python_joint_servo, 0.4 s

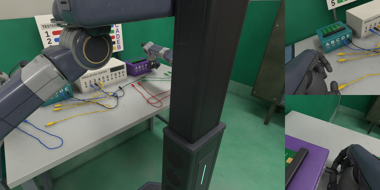R joints 36 48 -40 49 -1 -68 100, 635 -465 35, 40 11 -91, -4 -99 -14, 0, tips 15 36 105, 18 57 108, 7 45 62, -10 43 56, -22 42 50. L joints 94 67 -91 98 91 -56 0, 444 339 154, -3 -41 -91, -100 9 0, 12, tips 17 -28 106, 17 -66 108, 6 -43 74, -10 -40 66, -21 -39 60. Torso joints 662. Base. Camera -343 361 532, 69 -52 -50, -61 -79 -3
right.servo_j([0.633, 0.836, -0.699, 0.848, -0.025, -1.187, 1.753])
right.gripper.move(0.000)
right.move_thumb(0.015, 0.036, 0.105)
right.move_index(0.018, 0.057, 0.108)
right.move_middle(0.007, 0.045, 0.062)
right.move_ring(-0.010, 0.043, 0.056)
right.move_little(-0.022, 0.042, 0.050)
left.servo_j([1.638, 1.169, -1.583, 1.712, 1.593, -0.970, 0.000])
left.gripper.move(0.012)
left.move_thumb(0.017, -0.028, 0.106)
left.move_index(0.017, -0.066, 0.108)
left.move_middle(0.006, -0.043, 0.074)
left.move_ring(-0.010, -0.040, 0.066)
left.move_little(-0.021, -0.039, 0.060)
torso.move(0.662)
base.move(0.000, 0.000, 0.000)

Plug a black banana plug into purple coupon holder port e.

right.servo_j([0.593, 0.878, -0.688, 0.772, -0.017, -1.153, 1.772])
right.move_thumb(0.021, 0.057, 0.092)
right.move_index(0.023, 0.037, 0.094)
right.move_ring(-0.010, 0.043, 0.055)
left.servo_j([1.629, 1.169, -1.583, 1.704, 1.591, -0.968, 0.002])
left.gripper.move(0.011)
left.move_thumb(0.017, -0.027, 0.106)
